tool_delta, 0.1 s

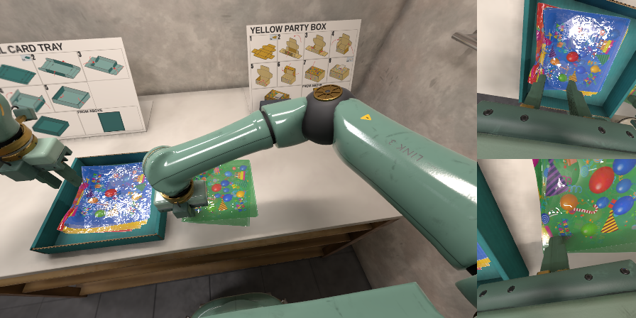R -128 498 197, 1 100 0, 99 -1 15, 0. L -400 386 225, 0 100 0, 99 0 12, 36. Base. Head -8 53. Camera 1292, 0 80 60, 100 0 0

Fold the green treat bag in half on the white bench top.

R500495501500500504501 L500500500 B500500500 E500500
